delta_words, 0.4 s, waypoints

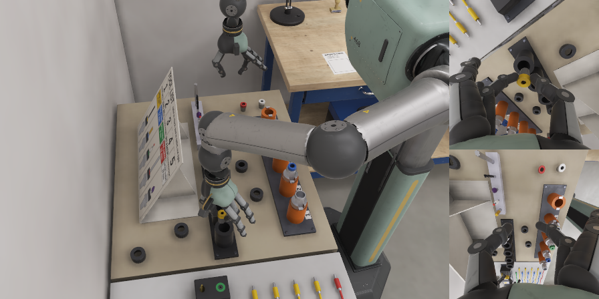R 29 818 1078, 1 100 0, 97 -1 24, 40, tips 0 -30 145, 23 103 129, 0 28 147, -23 103 129. L -3 937 607, 6 100 -4, -88 7 48, 18, tips 0 19 144, 23 -78 145, 0 -17 146, -23 -81 144. Base. Camera 1951, 1 74 67, 100 -1 0

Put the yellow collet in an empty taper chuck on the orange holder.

R right 0 close 1t500500500i500499500m500500500r500499500 L right 102 up 43 away 39 ccw 3 tipright 1 close 15t500488496i500500500m500517493r500503501 B500500500
